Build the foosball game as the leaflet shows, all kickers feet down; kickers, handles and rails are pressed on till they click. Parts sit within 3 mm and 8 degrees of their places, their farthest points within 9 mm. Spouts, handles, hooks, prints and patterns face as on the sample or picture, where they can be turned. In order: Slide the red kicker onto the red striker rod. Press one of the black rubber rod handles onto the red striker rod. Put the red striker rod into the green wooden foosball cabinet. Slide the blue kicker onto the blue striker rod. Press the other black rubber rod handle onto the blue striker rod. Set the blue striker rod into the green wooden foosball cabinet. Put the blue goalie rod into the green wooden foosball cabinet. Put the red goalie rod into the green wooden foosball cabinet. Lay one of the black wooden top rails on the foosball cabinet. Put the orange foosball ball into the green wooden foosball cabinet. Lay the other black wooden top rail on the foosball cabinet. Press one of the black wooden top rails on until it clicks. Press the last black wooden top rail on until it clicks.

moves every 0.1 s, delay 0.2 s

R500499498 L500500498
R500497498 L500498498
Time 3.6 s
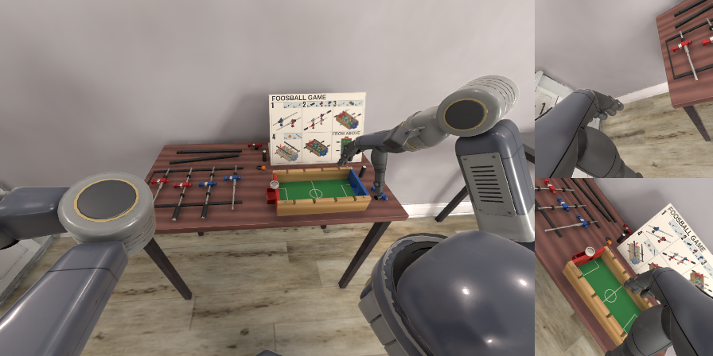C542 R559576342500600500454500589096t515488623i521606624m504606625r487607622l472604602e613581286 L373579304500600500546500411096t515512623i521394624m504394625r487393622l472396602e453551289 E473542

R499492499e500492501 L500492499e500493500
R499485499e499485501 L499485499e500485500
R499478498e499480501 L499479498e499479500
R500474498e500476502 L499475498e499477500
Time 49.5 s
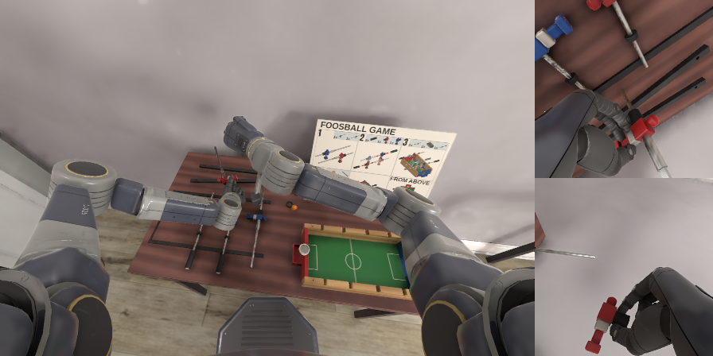C553 R486590360508545589404478519006t515531624i516560625m506544567r491540560l480538555e581595303 L470649363498503600507400503008t515465623i524441625m506443624r490459559l480462554e414577303 E500553

R469498502503486491500
R473501501502487493500
R480505501502490495500
R487507500502493496500
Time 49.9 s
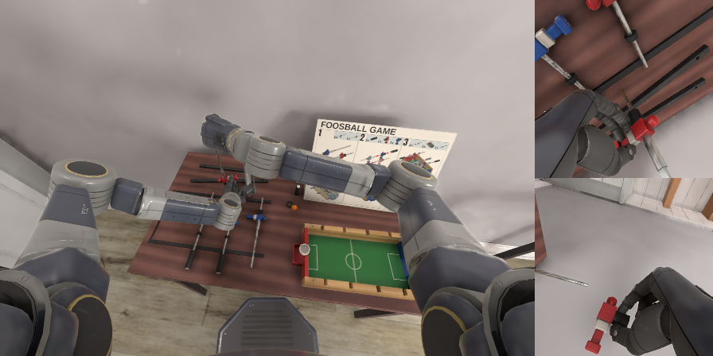C553 R471588361494540591400493497006t515531624i516560625m506544567r491540560l480538555e575583311 L470649363498503600507400503008t515465623i524441625m506443624r490459559l480462554e415577303 E500553

R494507499
R498506499
hold
hold
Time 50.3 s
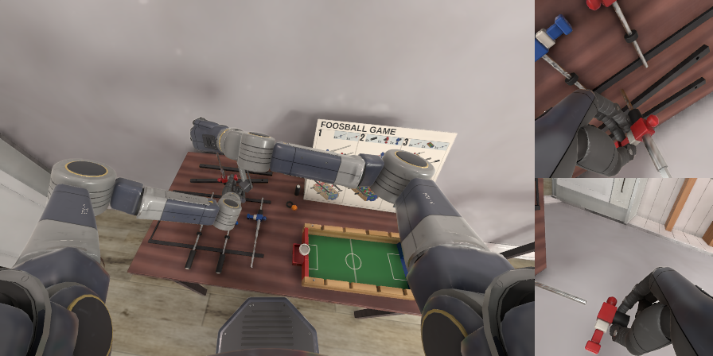C553 R464591362487539591401499486006t515531624i516560625m506544567r491540560l480538555e572579313 L470649363498503600507400503008t515465623i524441625m506443624r490459559l480462554e415577303 E500553

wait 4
L501499499
hold
hold
hold
R500502499 L501500499
R500504499501501500500 L501501499
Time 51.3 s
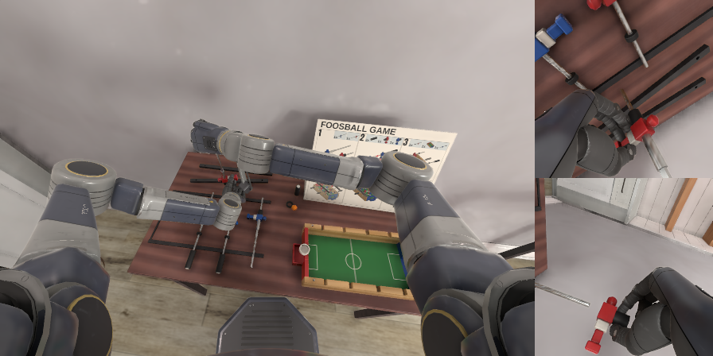C553 R463592362487539591401499486006t515531624i516560625m506544567r491540560l480538555e572580313 L470648363498503600507400503008t515465623i524441625m506443624r490459559l480462554e415577303 E500553

R499506498502503499500 L500502498500501501500
R498507498502504499500 L500502498
R498507499502503500500 L500502499
R499505499501502500500
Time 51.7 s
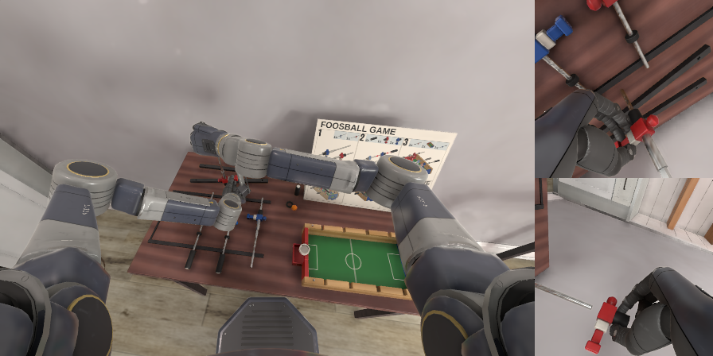C553 R463594362490537592401500489006t515531624i516560625m506544567r491540560l480538555e571582312 L470649362499503600507400503008t515465623i524441625m506443624r490459559l480462554e415577303 E500553

R501502499501502500500
hold
hold
hold
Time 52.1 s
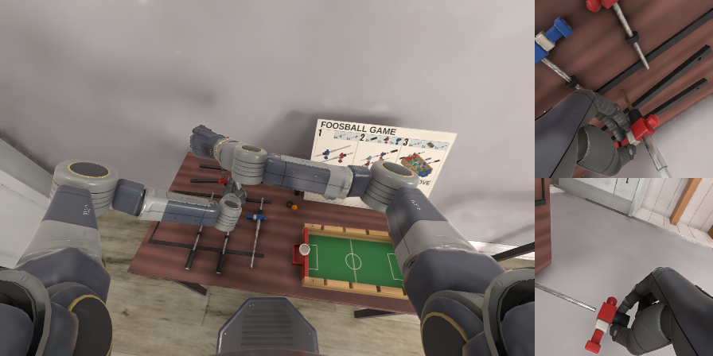C553 R463596362493536593400500492006t515531624i516560625m506544567r491540560l480538555e569585311 L470650363499503600507400503008t515465623i524441625m506443624r490459559l480462554e415578303 E500553

R500500499
R500501499500501500500
R501503499500502501500
R501504498
R501504498501501500500
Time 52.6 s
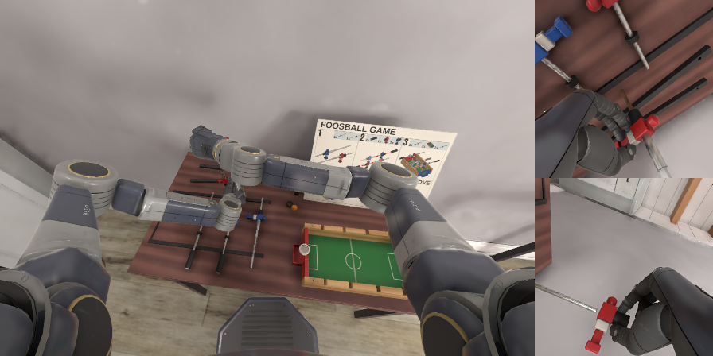C553 R462597362494536593400500493006t515531624i516560625m506544567r491540560l480538555e568586311 L470650363499503600507400503008t515465623i524441625m506443624r490459559l480462554e415578303 E500553

R501504499
R500503499
R500502499
hold
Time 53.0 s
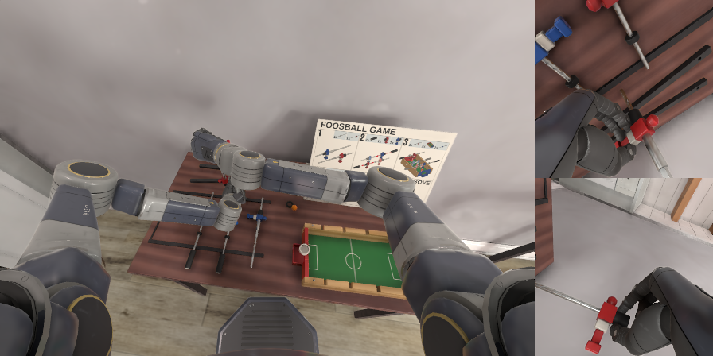C553 R463599362495535593400499495006t515531624i516560625m506544567r491540560l480538555e568588310 L470650363499503600507400503008t515465623i524441625m506443624r490459559l480462554e415578303 E500553

R501500499
hold
hold
R501504498
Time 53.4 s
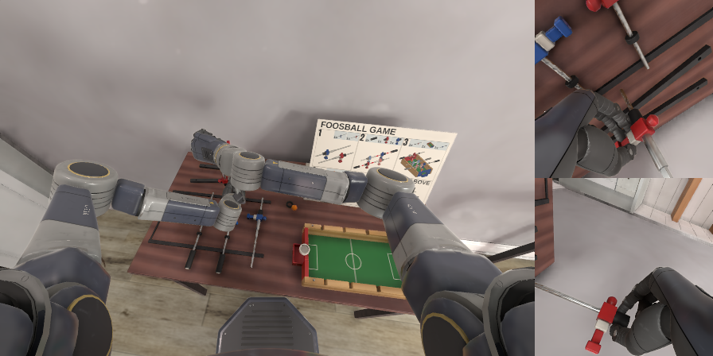C553 R463600362495535593400499495006t515531624i516560625m506544567r491540560l480538555e568589310 L470650363499503600507400503008t515465623i524441625m506443624r490459559l480462554e415578303 E500553

R501510498
R501517499499500500500e501506496
R501522499498500500500e501507495
R501526499496500500500
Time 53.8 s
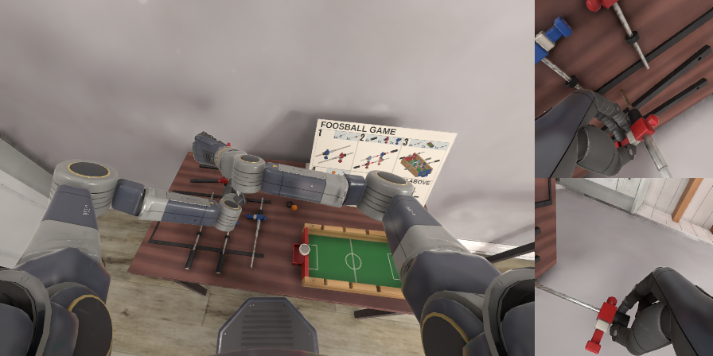C553 R463603362495535593400499495006t515531624i516560625m506544567r491540560l480538555e568590309 L470650363499503600507400503008t515465623i524441625m506443624r490459559l480462554e415578303 E500553

R501529499494500500500
R501529499
R500529498
R500525498499500500500
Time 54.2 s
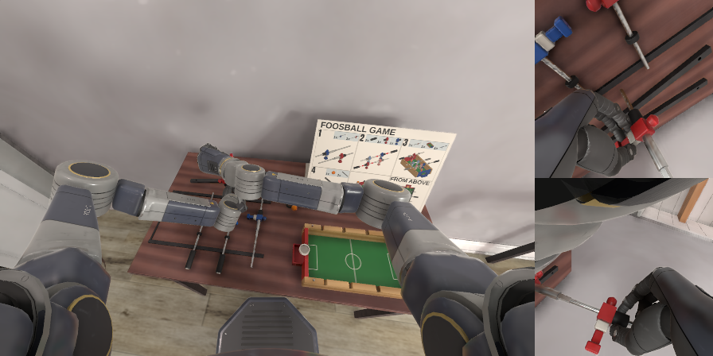C553 R463616362495541591400499495006t515531624i516560625m506544567r491540560l480538555e568594306 L470650363499503600507400503008t515465623i524441625m506443624r490459559l480462554e415578303 E500553

R501520499
R501515499
R501512499
R501509499
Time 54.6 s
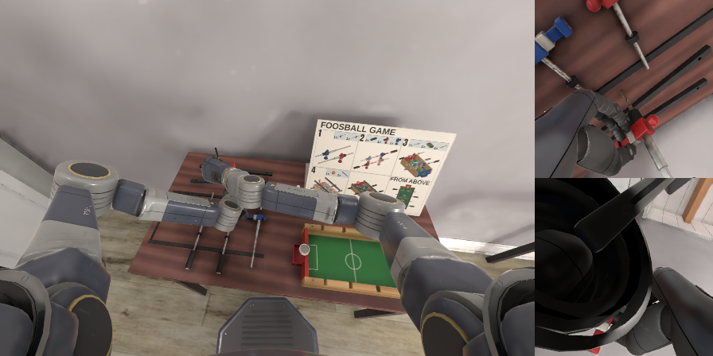C553 R463626362495542590400499495006t515531624i516560625m506544567r491540560l480538555e567601302 L470650363499503600507400503008t515465623i524441625m506443624r490459559l480462554e415578303 E500553

R501505499
R500502498
hold
hold
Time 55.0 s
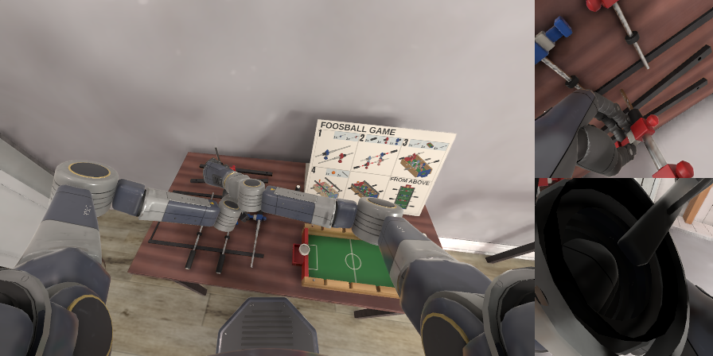C553 R463630362495542591400499495006t515531624i516560625m506544567r491540560l480538555e567603300 L470650363499503600507400503008t515465623i524441625m506443624r490459559l480462554e415578303 E500553

R501501500
R501501500500501500500
R501500499500502500500
R500500499500503500500
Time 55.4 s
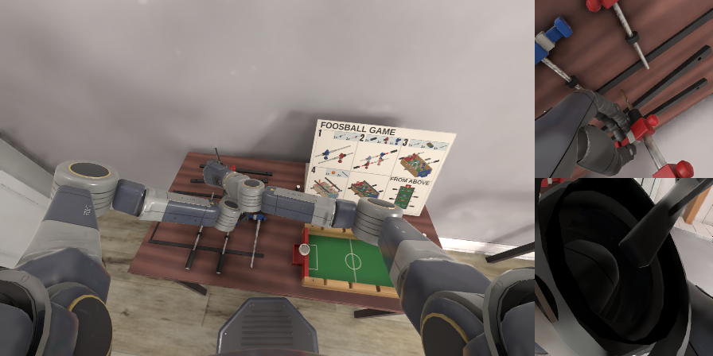C553 R463630362495542591400499495006t514531624i516560625m506544567r491540560l480538555e567603300 L470650363499503600507400503008t515465623i524441625m506443624r490459559l480462554e415578303 E500553

R500502499
R501504499e499500501
R501505499
R501506500
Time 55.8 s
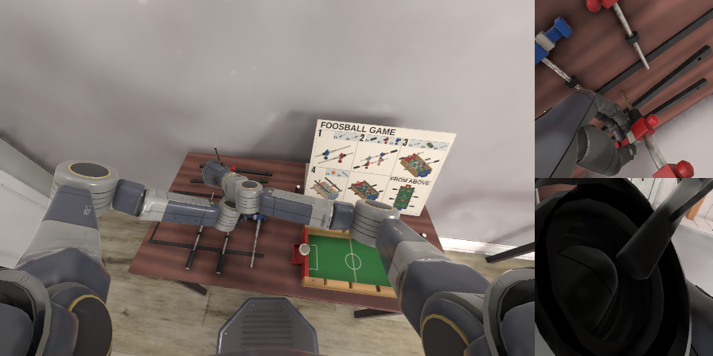C553 R463630362498542591400499498006t514531624i516560625m506544567r491540560l480538555e566604300 L470650363499503600507400503008t515465623i524441625m506443624r490459559l480462554e415578303 E500553

hold
hold
hold
hold
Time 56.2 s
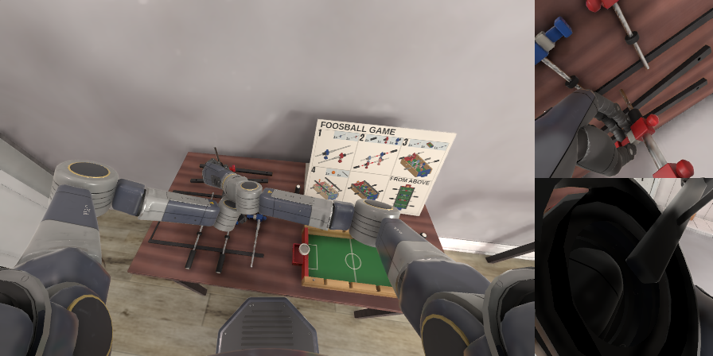C553 R462630362497541591400499498006t513531624i516560625m506544567r491540560l480538555e566604300 L470650363499503600507400503008t515465623i524441625m506443624r490459559l480462554e415578304 E500553

R502502499
R502499499
R501498500
R501497500
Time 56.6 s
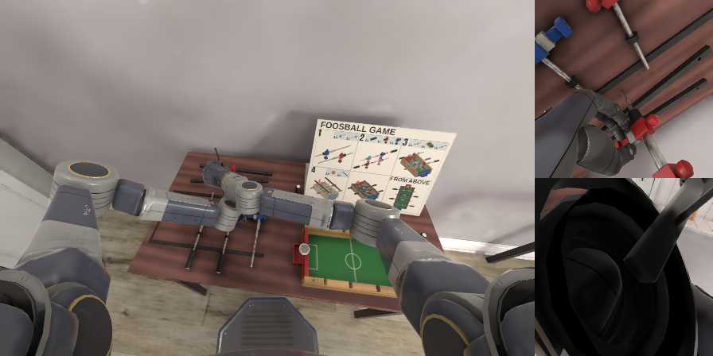C553 R463630362498542591400499498006t513531624i516560625m506544567r491540560l480538555e566604300 L470650363499503600507400503008t515465623i524441625m506443624r490459559l480462554e415578304 E500553

R501496499
R501496499
hold
R500498499
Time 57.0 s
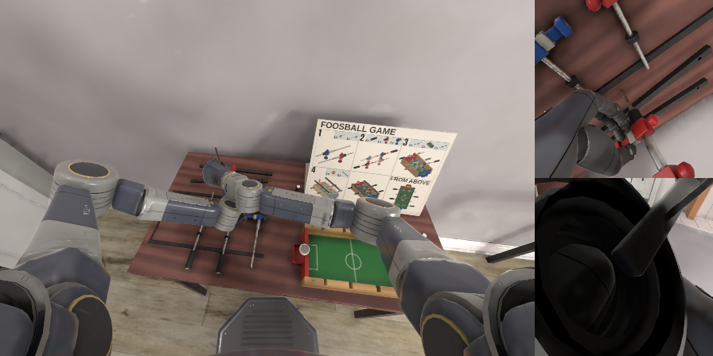C553 R463629362498542591400499498006t514531624i516560625m506544567r491540560l480538555e566603300 L470650363499503600507400503008t515465623i524441625m506443624r490459559l480462554e415578303 E500553

L500500499
hold
R501499498500501500500
R501500498500502500500
R500502499500503500500
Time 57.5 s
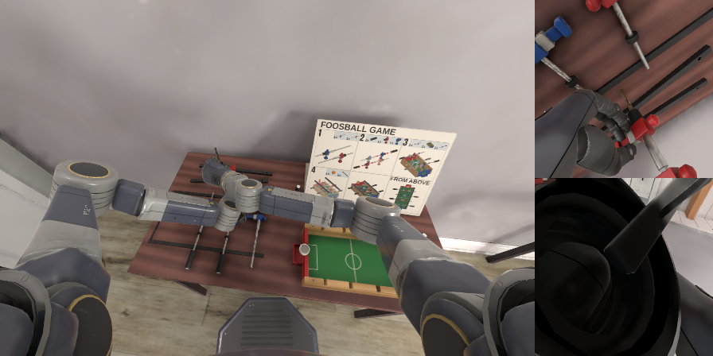C553 R463628362498542591400499498006t515531624i516560625m506544567r491540560l480538555e566603301 L470650363499503600507400503008t515465623i524441625m506443624r490459559l480462554e415578303 E500553

R500503499
R500503499
hold
hold
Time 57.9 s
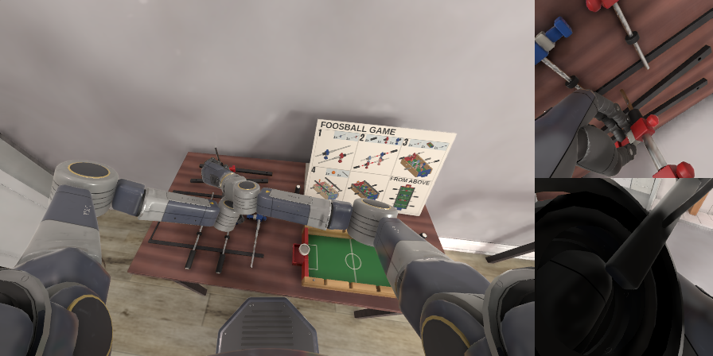C553 R463629362501542591400499501006t515531624i516560625m506544567r491540560l480538555e564604300 L470650363499503600507400503008t515465623i524441625m506443624r490459559l480462554e415578303 E500553

hold
R501500500495501500500
R501499500490502500500
R501502500492501500500
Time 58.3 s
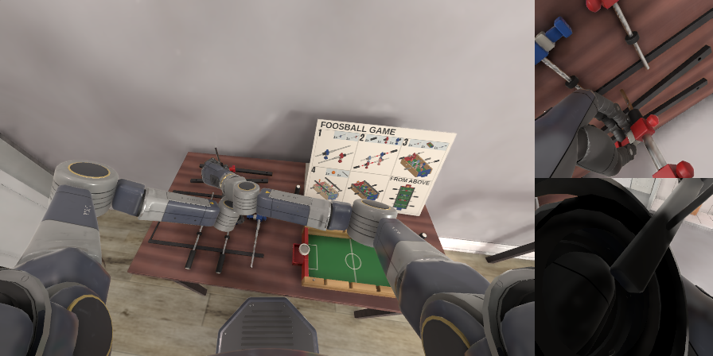C553 R463630362501542591400499501006t514531624i516560625m506544567r491540560l480538555e564604300 L470650363499503600507400503008t515465623i524441625m506443624r490459559l480462554e415578303 E500553

R500505500
R501507499
R501508499
R501510499l499499500
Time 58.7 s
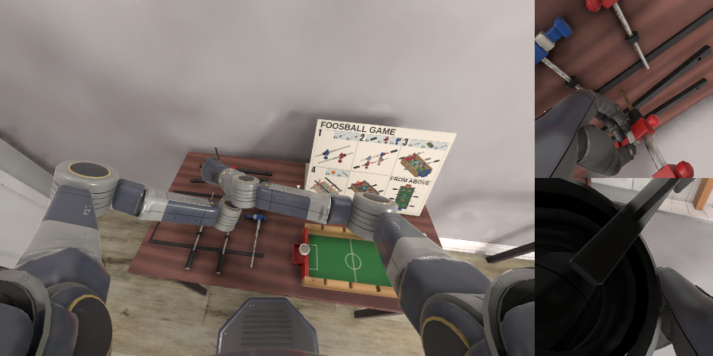C553 R463630362502550586400499503006t513531624i516560625m506544567r491540560l480538555e564601302 L470650363499503600507400503008t515465623i524441625m506443624r490459559l480462554e415578304 E500553

R501510500
R502510500i501495498
R502509500
R502505500
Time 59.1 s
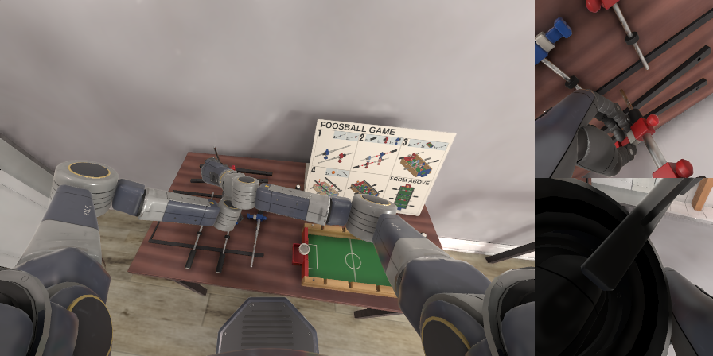C553 R462631362501550587400499503006t512531624i515561625m506544567r491540560l479538555e564602302 L470650363499503600507400503008t515465623i524441625m506443624r490459559l480462554e415578304 E500553

R502501499i501494499
R501499499
R500498499
R500497499
